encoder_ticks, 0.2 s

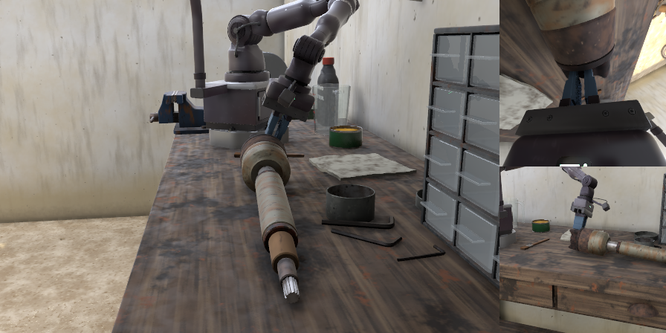R joints 6 76 -67 93 51 63 -19, 231 -354 979, -38 -9 -92, -82 -42 39, 9. Camera 626 -1290 1169, -42 87 -25, 90 43 -2
2118,2915,1283,3101,2627,2761,1836,9

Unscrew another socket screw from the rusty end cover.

2059,3025,1230,3044,2544,2802,1946,0
